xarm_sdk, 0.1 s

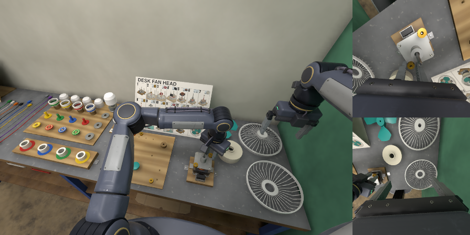R 465 -281 283, 0 0 -100, -1 -100 0, 110. L 439 -64 110, 0 0 -100, 56 83 0, 24. Base. Camera 53 15 711, 69 14 -71, 19 -98 0
right.set_servo_cartesian([465.2, -280.9, 283.2, -180.0, 0.0, -0.5])
right.set_gripper_position(850)
left.set_servo_cartesian([439.2, -63.6, 110.4, 179.8, -0.2, 145.9])
left.set_gripper_position(189)
base.move(0.0, 0.0, 0.0)

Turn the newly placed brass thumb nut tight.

right.set_servo_cartesian([465.1, -281.0, 283.5, -180.0, -0.1, -0.5])
left.set_servo_cartesian([439.2, -64.4, 111.7, 179.8, -0.2, 172.4])
